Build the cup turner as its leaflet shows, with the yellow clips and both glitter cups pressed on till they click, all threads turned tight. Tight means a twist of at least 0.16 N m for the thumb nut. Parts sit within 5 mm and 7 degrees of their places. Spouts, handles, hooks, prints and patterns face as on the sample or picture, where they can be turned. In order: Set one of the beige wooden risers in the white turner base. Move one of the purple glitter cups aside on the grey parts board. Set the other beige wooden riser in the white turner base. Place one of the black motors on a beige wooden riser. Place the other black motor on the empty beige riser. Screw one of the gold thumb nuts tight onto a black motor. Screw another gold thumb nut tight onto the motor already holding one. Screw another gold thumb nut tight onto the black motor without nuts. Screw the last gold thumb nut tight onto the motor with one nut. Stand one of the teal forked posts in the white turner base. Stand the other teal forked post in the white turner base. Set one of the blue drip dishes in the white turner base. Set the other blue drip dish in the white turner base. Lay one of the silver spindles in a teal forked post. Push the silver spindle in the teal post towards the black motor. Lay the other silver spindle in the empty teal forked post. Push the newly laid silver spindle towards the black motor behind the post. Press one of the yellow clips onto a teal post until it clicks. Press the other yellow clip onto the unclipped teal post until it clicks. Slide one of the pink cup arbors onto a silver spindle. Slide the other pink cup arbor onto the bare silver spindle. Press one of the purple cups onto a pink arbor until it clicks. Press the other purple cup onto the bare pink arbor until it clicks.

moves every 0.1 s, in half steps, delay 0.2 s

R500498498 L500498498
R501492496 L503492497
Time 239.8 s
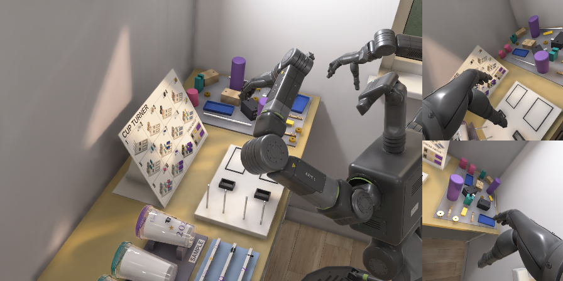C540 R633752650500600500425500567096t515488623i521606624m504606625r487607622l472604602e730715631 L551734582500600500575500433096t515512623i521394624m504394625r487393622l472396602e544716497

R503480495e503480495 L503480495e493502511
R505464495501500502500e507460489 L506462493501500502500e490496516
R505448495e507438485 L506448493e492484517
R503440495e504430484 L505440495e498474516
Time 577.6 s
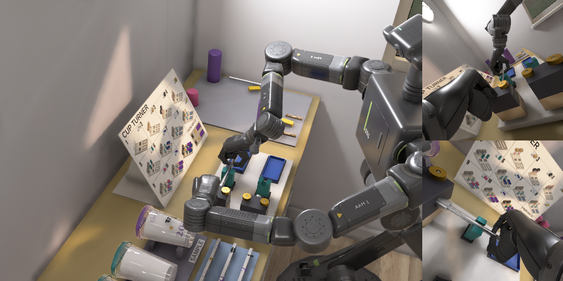C540 R531792569500600500406500535000t517536605i519556607m506545563r490543555l478542550e568725636 L514781525512584553487555417000t521456580i517450625m506457575r490460567l478461560e574746460

hold
hold
hold
Rt502513494i503486490
Rt501503499i501496498
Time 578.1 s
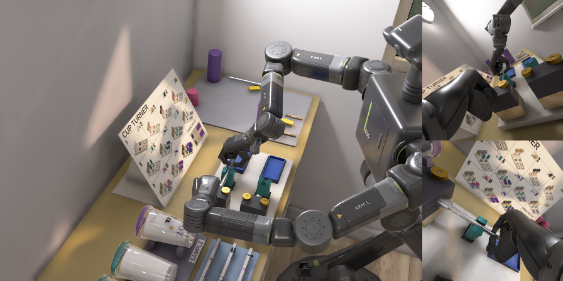C540 R531792569500600500406500534000t518536605i519556607m506545563r490543555l478542550e568725636 L514781524513584553487555417000t521456580i517448626m506457575r490460567l478461560e574746459

R499500504t500499500i500501500
Rt500499500 Li500500499
Rt500498501i500502500
Rt500497501i500502500
Rt499493500i499508499m500499503r500499502l500499501 Li500500499
Rt499490501i498509500m500499506r500498506l501498505
Rt499494501m500500507r500499505l501499504
Rt500499500i499503501m500500506r500497504l501498504
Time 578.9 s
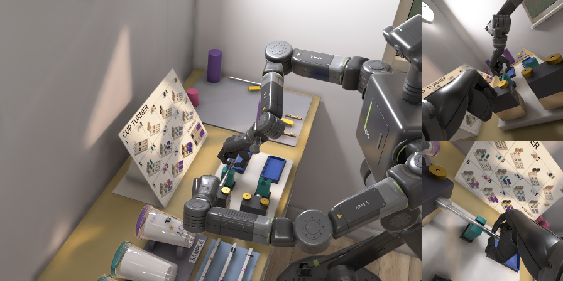C540 R531792570500600500406500534006t518531606i519561607m506544563r490543556l478542551e569725637 L514781524513584553487555417000t521456580i517449625m506457575r490460567l478461560e574746460

R503500507m500500506r500499505l501499504
R509500525l500499504
R516500547
R525500571r500500502l500500502
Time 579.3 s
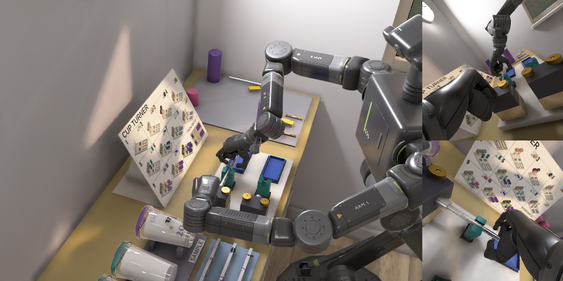C540 R531792570500600500406500534015t517526607i517568608m506544571r490539562l479539556e569725637 L514781524513584553487555417000t521456580i517449625m506457575r490460567l478461560e574746460

R532500585r500500501e556488577 Li500500499
R535500588e564488578
R537498570e557488564
R537498533e533496534
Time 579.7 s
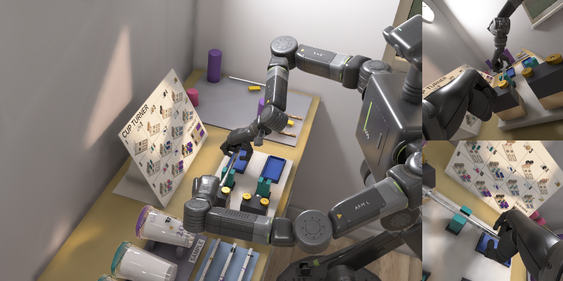C540 R535792581500600500406500534014t517527606i517568608m507544574r490540566l478539559e576724648 L514781524513584553487555417000t521456580i517449625m506457575r490460567l478461560e574746460

R534496502
hold
R506500493
hold
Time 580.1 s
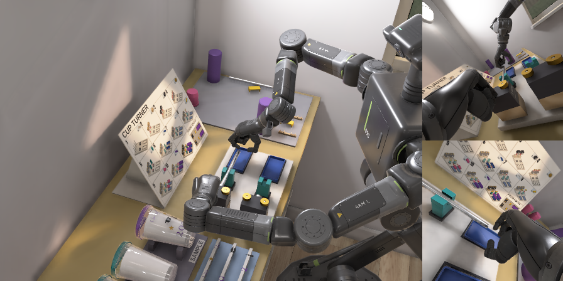C540 R542791590500600500406500534014t517527606i517568608m507544574r490540566l478539560e583722656 L514781525512584553487555417000t521456580i517450625m506457575r490460567l478461560e574746460

hold
Li500499500
R497498495
R496498491
R494500488
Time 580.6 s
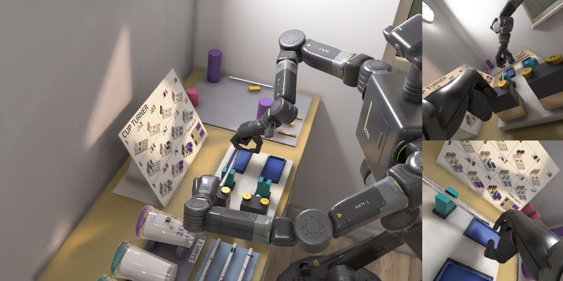C540 R543792589500600500406500534014t517527606i517568608m507544574r490540566l478539560e583723655 L514781524513584553487555417000t521456580i517450625m506457575r490460567l478461560e574746460

R494500488
R494500488
R494500488
R495500487
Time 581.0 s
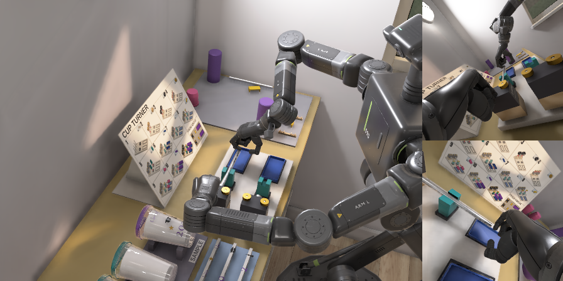C540 R543791587500600500406500534014t517527606i517568608m507544574r490540566l478539560e581723654 L514781524513584553487555417000t521456580i517449625m506457575r490460567l478461560e574746460

R495500487
R495500487
R493500486i500499499
R492498482 Li499498500
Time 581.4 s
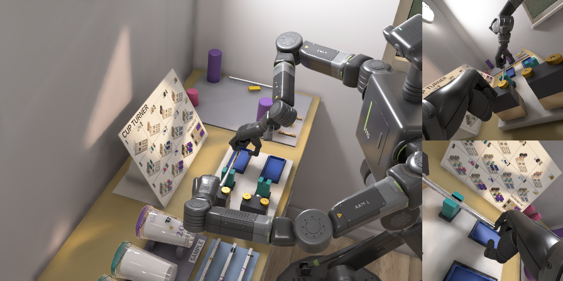C540 R542791585500600500406500535014t517527606i517568608m507544574r490540566l478539560e580723652 L514781524513584553487555417000t521456580i517450625m506457575r490460567l478461560e574746460

R490498479
R491498477i501498499
R491498477 Li499497500
R493498478i501497499
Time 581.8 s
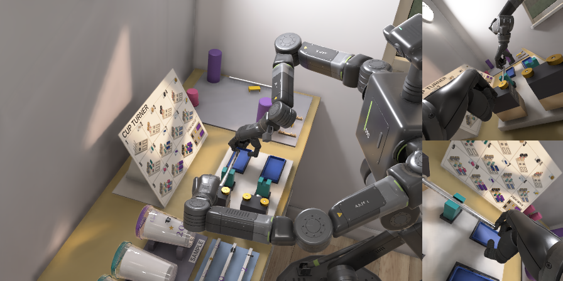C540 R541792584500600500406500535014t517527606i517568608m506544574r490540566l478539560e578724650 L514781525512584553487554417000t521456580i517451625m506457575r490460567l478461560e574745460

R491498475498496500500 Li499497500
R490498471
R489498467 Li499495501
R499498496500496500500 Li499495501
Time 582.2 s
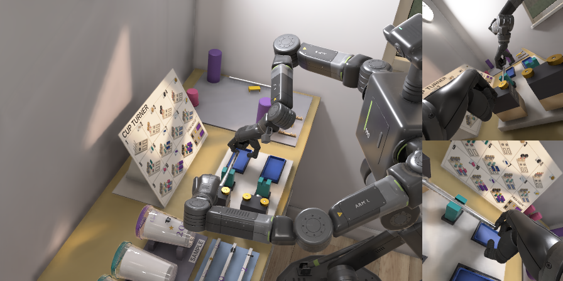C540 R541792583500600500407500536014t517527606i517568608m506544574r490540566l478539560e577724649 L515781525512584553487554417000t521456580i517451625m506457575r490460567l478461560e574745460

Ri501496499 Li499494501
hold
hold
hold
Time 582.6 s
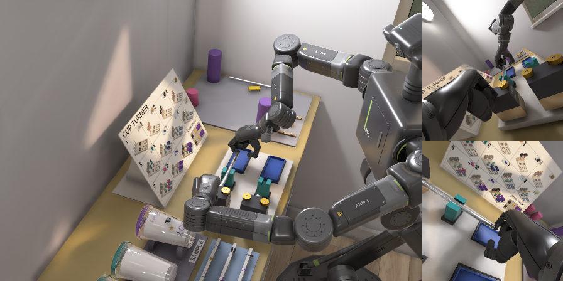C540 R541792583500600499407500537014t517527606i517567608m507544574r490540566l478539560e578725650 L515781524512584553487554417000t521456580i517449625m506457575r490460567l478461560e574746460

Ri501497499
R497498493500494500500
R500498500 Li499497500
R504498509
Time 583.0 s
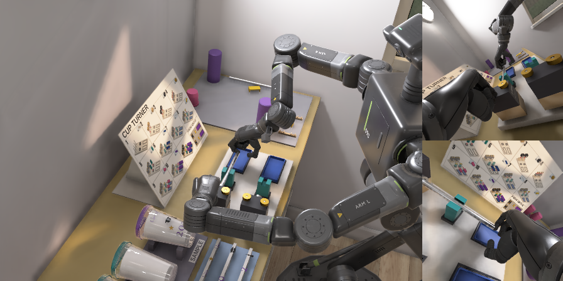C540 R541792583501600500407501536013t517527606i517567608m507544574r490540566l478539560e578724650 L514781524512584553487554417000t521456580i517449625m506457575r490460567l478461560e574746460

R507498516 Li499498500
R507498516i500500499
Ri499502500
hold
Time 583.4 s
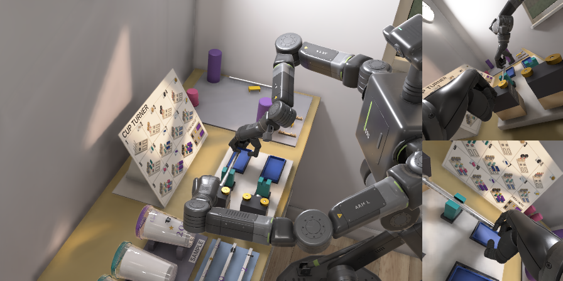C540 R542791585500600500406500534012t517527606i518564607m507544574r490540566l478539560e580724652 L514781524513584553487555417000t521456580i516448626m506457575r490460567l478461560e574746460

Li500499500
Ri500501501
Li500499500
Li500500499
R500500502
R499502504
hold
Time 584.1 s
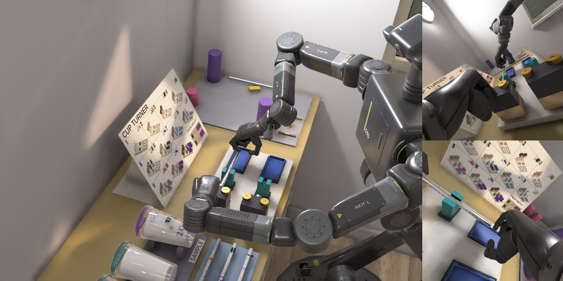C540 R542791586500600500406500534013t517527606i517567608m507544574r490540566l478539560e581724653 L514781524513584553487555417000t521456580i517449625m506457575r490460567l478461560e574746460

hold
hold
R496488516500506500500
R494480534500514500500
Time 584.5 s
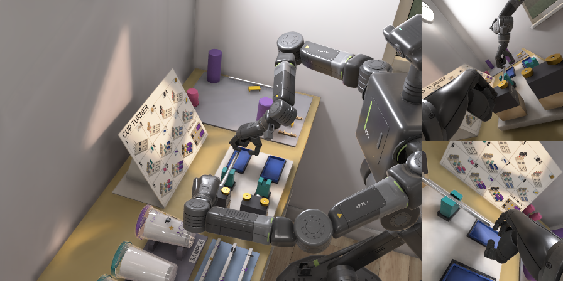C540 R542792587500600500406500534013t517527606i517567608m507544574r490540566l478539560e581724654 L514781524513584553487555417000t521456580i517449625m506457575r490460567l478461560e574746460

R488484569500524500500e537484537
R482498596500532500500e549488544
R477506618500536500500e560488551
R476508620500536500500e560492545
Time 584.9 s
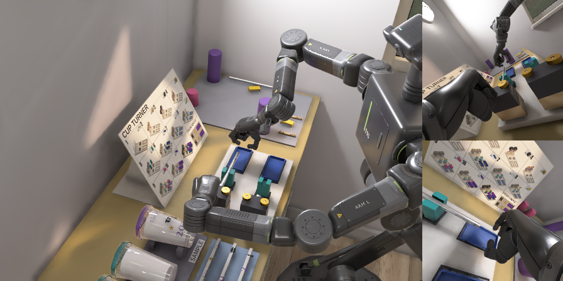C540 R541789595500600500410500544013t517527606i517567608m507544574r490540566l478539560e584723657 L514781524513584553487555417000t521456580i517449625m506457575r490460567l478461560e574746460

R478508620500536500500e558494540
R476506620500538500500e552494533
R476508620500538500500
R477506618500538500500
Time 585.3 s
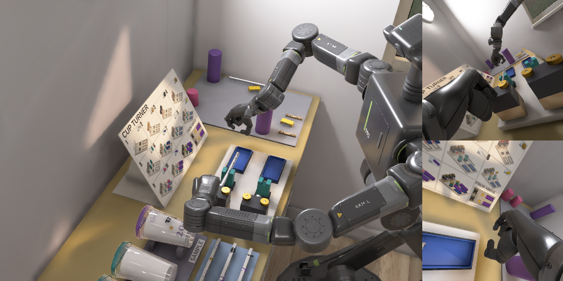C540 R537791618500600499423501564013t517527606i517567608m507544574r490540566l478539560e596721666 L514781524513584553487555417000t521456580i517449625m506457575r490460567l478461560e574745460

R478508620502536500500
R479508618502536500500
R484508622502538500500
R493506619500540500500
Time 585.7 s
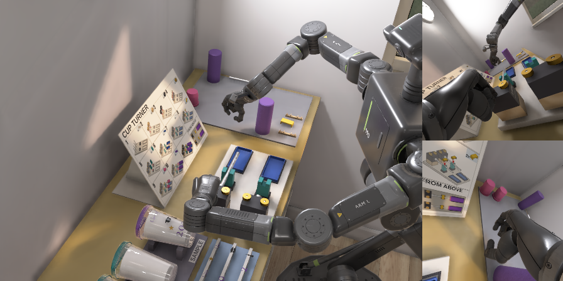C540 R533792641500600499441501581013t517527606i517567608m507544574r490540566l478539560e604720670 L514781524513584553487555417000t521456580i517450625m506457575r490460567l478461560e574745460

R504506618500540500500e521496509
R513508620502542500500e521494509
R523508616502542500500e522494509
R531508616502542500500
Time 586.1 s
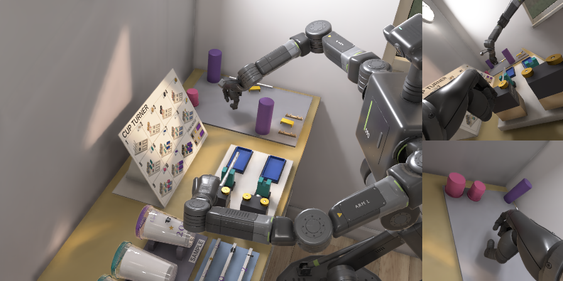C540 R532794664500600499464501593013t517527606i517567608m507544574r490540566l478539560e609720672 L514781525513584553487555417000t521456580i517450625m506457575r490460567l478461560e574745460

R535508615500542500500
R535508615500542500500
R536508613500542500500
R537508613502542499500 Li499498500
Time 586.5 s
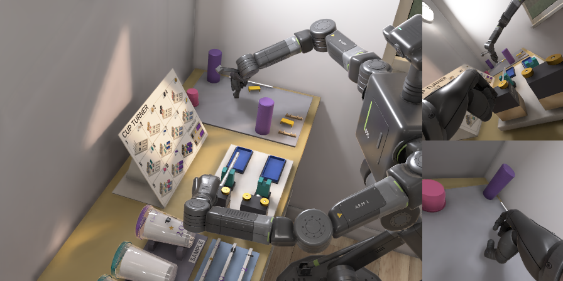C540 R538795686500600499491501600013t517527606i517567608m507544574r490540566l478539560e613720674 L514781525512584553487555417000t521456580i517450625m506457575r490460567l478461560e574746460

R537508613502542499500
R534508609502540500500
R528506591502534500500
R520504564502524500500
